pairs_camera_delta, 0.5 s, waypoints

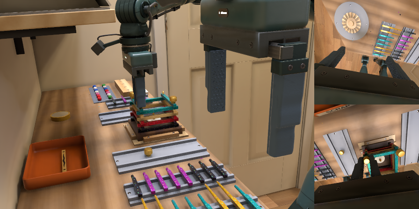R -41 -9 739, 6 95 32, -28 -29 91, 17. L 89 14 319, 5 95 32, -28 -29 91, 110. Base. Camera 322, -6 -95 -32

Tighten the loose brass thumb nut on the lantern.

R: position x=+0 y=+0 z=+0 rotation rx=+3.9 ry=+66.0 rz=+22.2 grip=-8 | L: position x=+0 y=+0 z=+0 | base forward=+0 left=+0 turn_left=+0.0
